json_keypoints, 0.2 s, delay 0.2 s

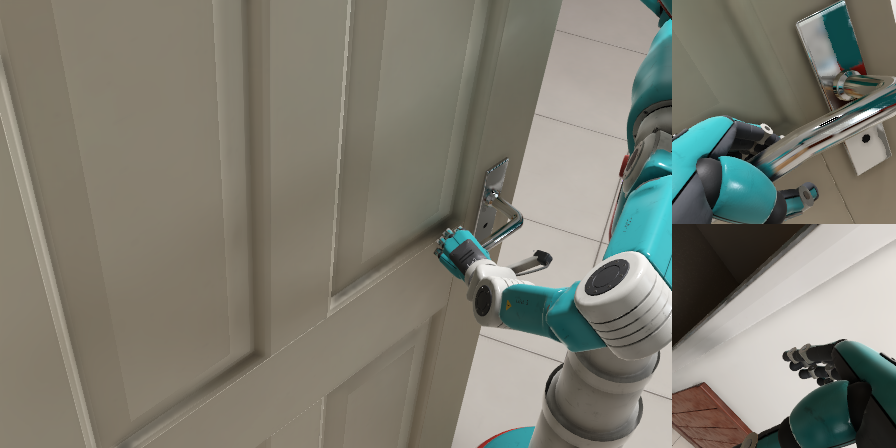R 408 -130 1165, 0 0 -100, 100 0 0, 63, tips 10 -8 81, 14 69 82, 3 70 83, -8 70 80, -19 69 68. L 234 173 995, 8 -62 -78, -84 38 -39, 19, tips 10 -16 82, 14 -45 83, 3 -45 83, -8 -45 80, -18 -46 72. Camera 112 1072 2031, 21 -63 -75, -93 -37 4
{"right": {"points": [408.4, -129.9, 1285.4, 366.5, -130.3, 1165.5, 449.9, -130.2, 1165.3], "thumb": [9.8, -7.6, 81.3], "index": [13.9, 69.4, 82.1], "middle": [2.6, 69.8, 82.7], "ring": [-8.3, 70.1, 80.3], "little": [-18.6, 68.6, 67.6]}, "left": {"points": [225.1, 247.9, 1088.4, 218.1, 180.4, 987.6, 250.9, 165.7, 1002.7], "thumb": [9.9, -16.1, 81.9], "index": [13.7, -45.0, 82.6], "middle": [2.7, -44.9, 82.8], "ring": [-8.1, -45.2, 80.3], "little": [-18.2, -46.4, 72.1]}}

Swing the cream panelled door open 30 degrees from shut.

{"right": {"points": [409.6, -130.8, 1284.8, 367.8, -131.0, 1164.9, 451.2, -130.9, 1164.8]}, "left": {"points": [222.4, 249.5, 1087.7, 215.2, 181.7, 987.1, 247.4, 167.0, 1002.0], "thumb": [9.9, -17.3, 82.2], "middle": [2.7, -44.3, 82.8], "ring": [-8.2, -45.7, 80.3], "little": [-17.9, -46.8, 72.1]}}
